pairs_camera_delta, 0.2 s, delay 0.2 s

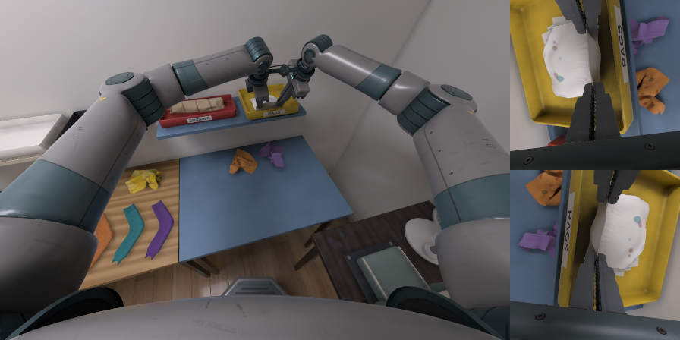R 113 -301 755, -29 21 93, -22 -96 15, 4. L 20 -285 738, 5 14 99, 22 97 -15, 3. Base. Head 0 52. Camera 807, 0 -62 -79

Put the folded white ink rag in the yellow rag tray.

R: position x=-1 y=+2 z=+8 rotation rx=+1.4 ry=-0.2 rz=+0.2 grip=-4 | L: position x=-1 y=+2 z=+8 rotation rx=+1.3 ry=-0.2 rz=+0.2 grip=-3 | base forward=+0 left=+0 turn_left=+0.0 | head pan=+0.0 tilt=-0.1
